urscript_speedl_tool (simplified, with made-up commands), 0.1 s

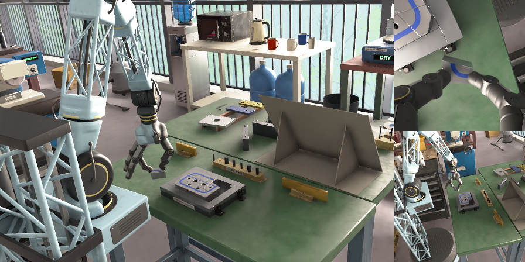R -214 674 1335, 0 100 0, -96 0 -29, 25, tips 0 -25 176, 30 106 171, 0 23 178, -30 105 171. Camera 767, -4 38 92, 100 9 0

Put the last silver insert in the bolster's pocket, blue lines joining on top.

speedl(in_tool([0.130, -0.210, -0.078, 0.02, -0.01, 1.05]), a=5)
rq_move(238)
set_thumb([0.000, 0.000, 0.000])
set_index([0.000, 0.000, 0.000])
set_middle([0.000, 0.000, 0.000])
set_ring([0.000, 0.000, 0.000])
